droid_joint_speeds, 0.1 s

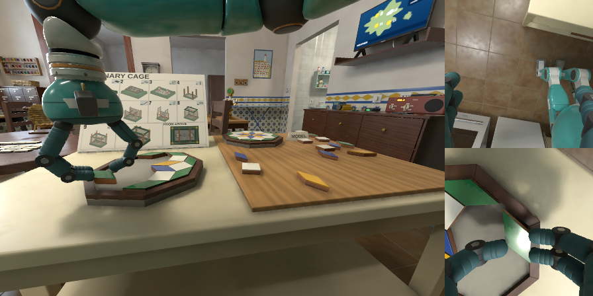R joints 120 27 -83 84 95 -83 -31, 479 83 39, 0 1 -100, -41 91 1, 20, tips 0 -20 129, 12 18 131, -12 17 131. L joints 146 119 -78 131 -53 113 -40, 289 357 268, 0 0 -100, 0 -100 0, 126, tips 0 75 145, 12 -74 147, -12 -74 147. Torso joints 367. Base. Head -19 16. Camera 181 -30 156, 91 -31 -27, -32 -95 0

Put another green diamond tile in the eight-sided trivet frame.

[-0.03, 0.02, -0.01, 0.01, -0.02, 0.01, -0.02, 0.96, 0.000, 0.000, 0.000, 0.000, 0.000, 0.000, 0.000, 0.000, 0.000, 0.00, 0.00, 0.00, 0.00, 0.00, 0.00, 0.00, 0.00, 0.000, 0.000, 0.000, 0.000, 0.000, 0.000, 0.000, 0.000, 0.000, 0.000, 0.000, 0.000, 0.00, 0.00, 0.00]
